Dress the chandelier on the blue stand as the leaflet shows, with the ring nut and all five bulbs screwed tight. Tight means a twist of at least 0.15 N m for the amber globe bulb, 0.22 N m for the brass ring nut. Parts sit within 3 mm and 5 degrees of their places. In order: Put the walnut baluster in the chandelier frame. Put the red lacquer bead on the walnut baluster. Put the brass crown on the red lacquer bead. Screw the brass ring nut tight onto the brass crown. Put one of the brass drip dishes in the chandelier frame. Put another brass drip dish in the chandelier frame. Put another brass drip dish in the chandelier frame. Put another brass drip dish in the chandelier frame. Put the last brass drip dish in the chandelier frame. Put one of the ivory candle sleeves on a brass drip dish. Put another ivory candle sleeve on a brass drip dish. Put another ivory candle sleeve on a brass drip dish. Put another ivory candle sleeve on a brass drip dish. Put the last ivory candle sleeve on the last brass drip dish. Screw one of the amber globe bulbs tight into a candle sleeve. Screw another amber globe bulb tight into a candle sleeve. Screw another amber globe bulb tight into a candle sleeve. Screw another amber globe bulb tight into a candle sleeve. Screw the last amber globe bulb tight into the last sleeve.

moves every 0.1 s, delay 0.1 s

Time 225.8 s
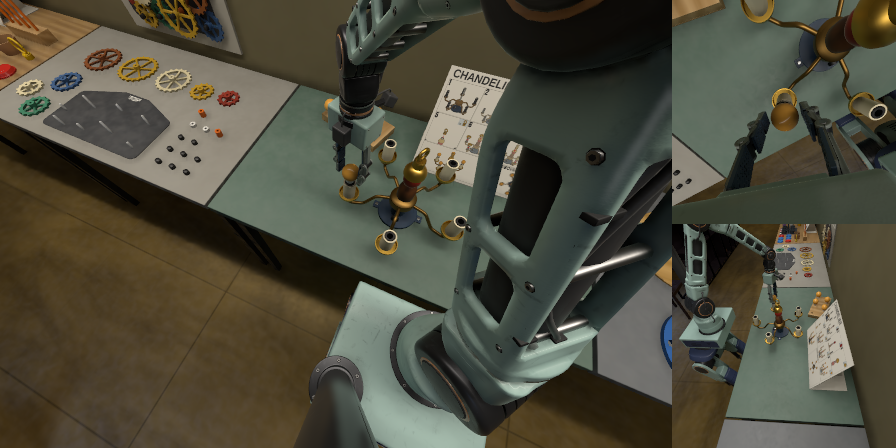C564 R507625347500600500582500443056e525504278

R501500500500448500500
R500500500500446500500
R500500500500448500500
R500500500500448500500
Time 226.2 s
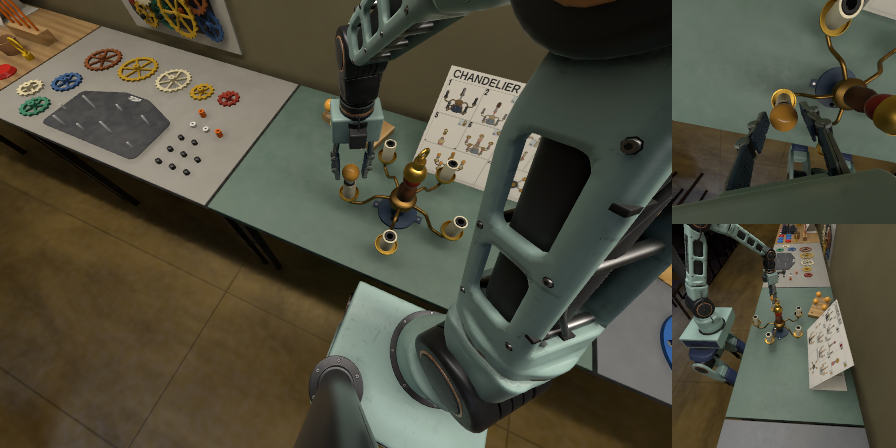C564 R507625347500600501598500520056e528503279

R500500500499447500500
R500500500499447500500
R500501500500447501500
R500500500500447501500e505500501
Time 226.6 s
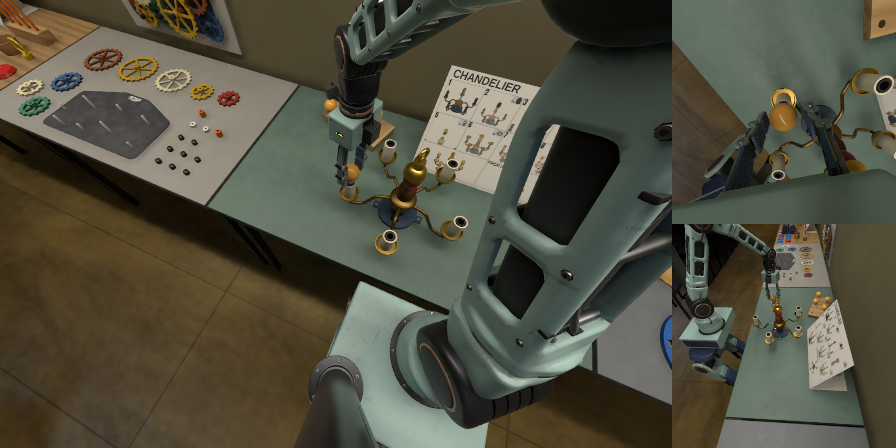C564 R507625347500600500554500584056e531503280

R500500500500448500500
R499500500500447500500
R500500500500447500500
R500500500500448501500
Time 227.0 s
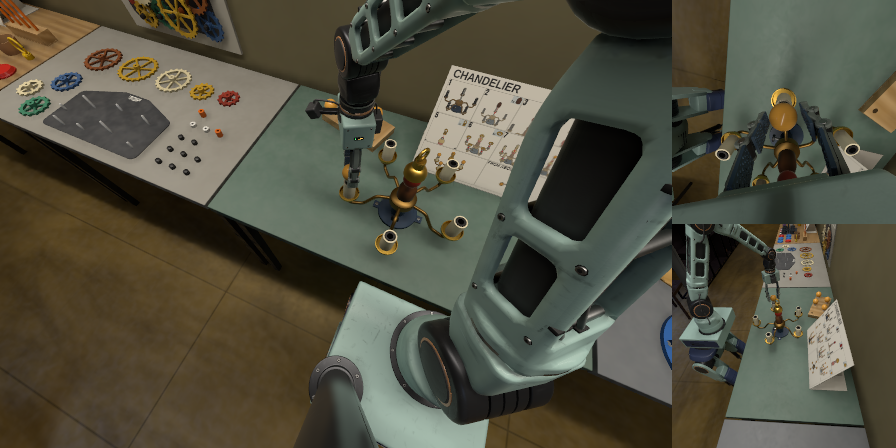C564 R507625347500600500477500597056e534503281

R500500500500448501500
R500500500501447500500
R500500500501448500500
R500500500500447500500
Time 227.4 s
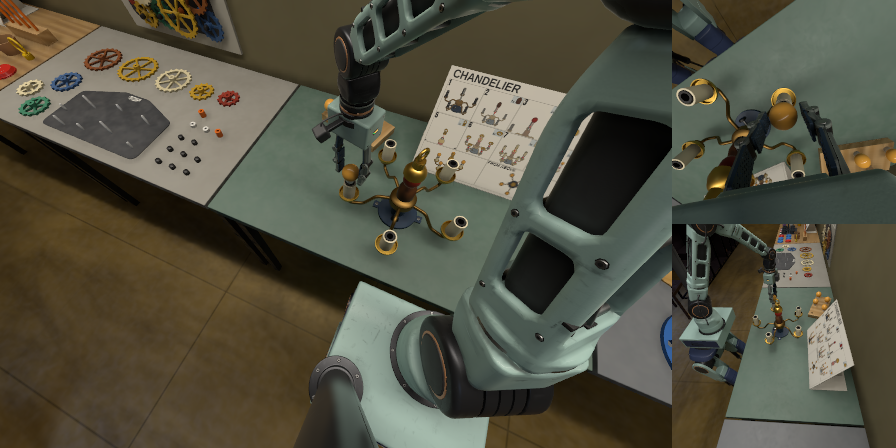C564 R507625347500600500414500552056e538504282

R500500500500447500500
R500500500500451501500e506501502
R500500500500469501500
R500500500500489500500
